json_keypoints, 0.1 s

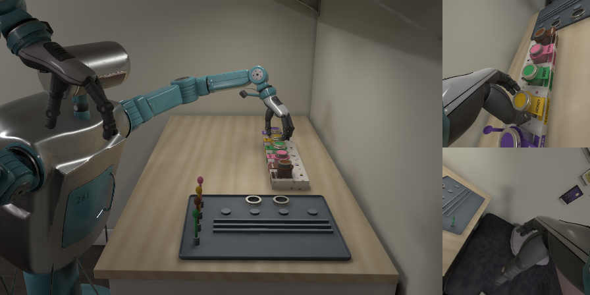R 444 -314 360, 0 0 -100, 100 0 0, 96, tips 15 -12 123, 21 106 124, 4 106 125. L 596 547 82, -1 0 -100, -91 40 1, 53, tips 15 -13 124, 24 -80 125, 6 -81 126. Base. Camera 880 -840 566, -32 88 -36, 94 34 0
{"right": {"points": [444.4, -313.6, 480.1, 386.4, -313.7, 360.1, 502.4, -313.6, 360.1], "thumb": [15.0, -12.0, 123.1], "index": [21.2, 105.6, 124.3], "middle": [4.1, 106.3, 125.3]}, "left": {"points": [596.5, 546.2, 202.0, 562.5, 561.5, 82.3, 629.2, 532.1, 81.8], "thumb": [14.9, -12.6, 124.5], "index": [23.5, -80.3, 125.5], "middle": [6.5, -80.8, 125.7]}, "base": [0.0, 0.0, 0.000]}

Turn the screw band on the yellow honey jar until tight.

{"right": {"points": [444.5, -313.7, 480.0, 386.5, -313.8, 360.0, 502.5, -313.8, 360.0]}, "left": {"points": [596.5, 546.3, 203.0, 560.3, 545.0, 83.1, 632.1, 546.4, 82.9], "thumb": [14.9, -13.6, 124.5], "middle": [6.5, -80.6, 125.7]}, "base": [0.0, -0.1, 0.000]}
